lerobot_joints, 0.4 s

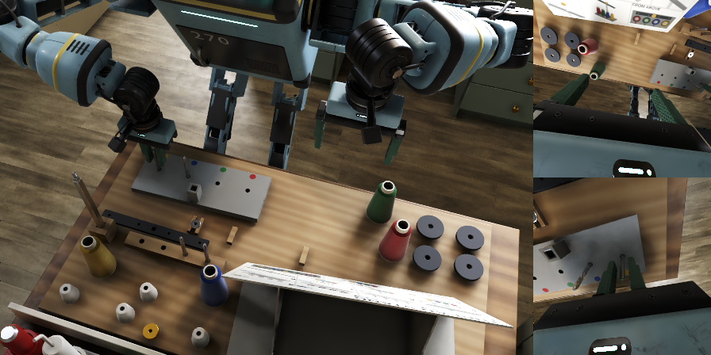R joints 130 28 -107 120 92 -75 91, 400 -85 75, 1 0 -100, -1 -100 0, 21. L joints 157 64 -102 109 114 -105 47, 430 342 304, 0 -2 -100, 2 -100 2, 110. Torso joints 383. Base. Camera 985 360 966, -56 -17 -81, -30 95 0
{"right_j1.pos": 129.5, "right_j2.pos": 27.8, "right_j3.pos": -107.3, "right_j4.pos": 120.4, "right_j5.pos": 91.8, "right_j6.pos": -74.6, "right_j7.pos": 91.4, "right_grip.pos": 19, "left_j1.pos": 157.2, "left_j2.pos": 64.0, "left_j3.pos": -102.1, "left_j4.pos": 108.7, "left_j5.pos": 114.1, "left_j6.pos": -105.1, "left_j7.pos": 47.3, "left_grip.pos": 100, "t1.pos": 382.9, "forward.pos": 0.0, "left.pos": 0.0, "turn_left.pos": 0.0}

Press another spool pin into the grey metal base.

{"right_j1.pos": 132.5, "right_j2.pos": 28.4, "right_j3.pos": -104.0, "right_j4.pos": 120.4, "right_j5.pos": 96.4, "right_j6.pos": -77.5, "right_j7.pos": 90.4, "right_grip.pos": 19, "left_j1.pos": 157.2, "left_j2.pos": 64.1, "left_j3.pos": -102.1, "left_j4.pos": 108.8, "left_j5.pos": 114.1, "left_j6.pos": -105.1, "left_j7.pos": 47.3, "left_grip.pos": 100, "t1.pos": 382.9, "forward.pos": -0.1, "left.pos": 0.0, "turn_left.pos": 0.0}
